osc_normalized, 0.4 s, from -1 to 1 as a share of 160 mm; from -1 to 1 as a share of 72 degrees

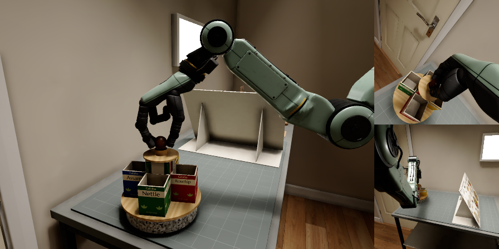R 555 484 198, 0 1 -100, 73 69 0, 23, tips 19 35 149, 30 78 150, 8 76 149, -14 49 72. Base. Camera 123 780 375, 73 -64 -26, -66 -75 0

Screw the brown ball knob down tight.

[0.000, 0.005, 0.000, -0.001, 0.001, -0.502, 0.86, 0.007, 0.000, 0.001, 0.000, 0.000, 0.000, 0.000, 0.000, 0.000, 0.000, 0.007, -0.019, 0.000, 0.000, 0.000]
